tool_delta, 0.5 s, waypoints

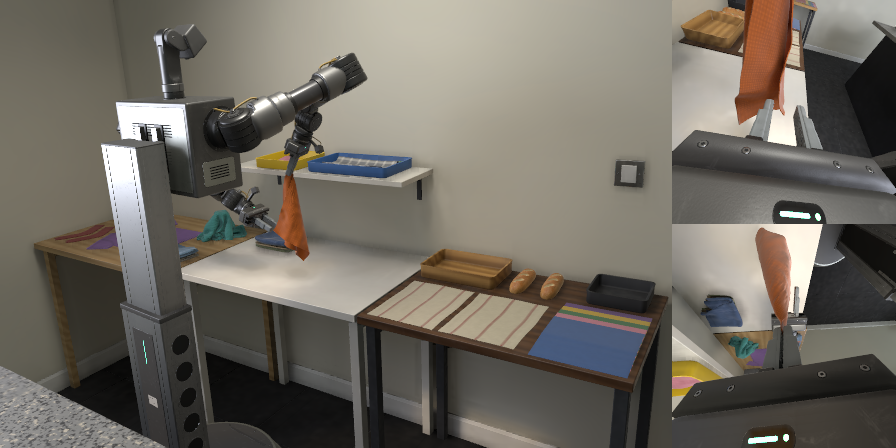R -190 434 2132, -39 91 15, -36 0 -93, 2. L -270 639 2141, 74 39 -55, -59 0 -81, 29. Base. Camera 1645, -2 29 96, 100 6 0

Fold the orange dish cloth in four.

R500500500500500500498 L500500511 B500500500
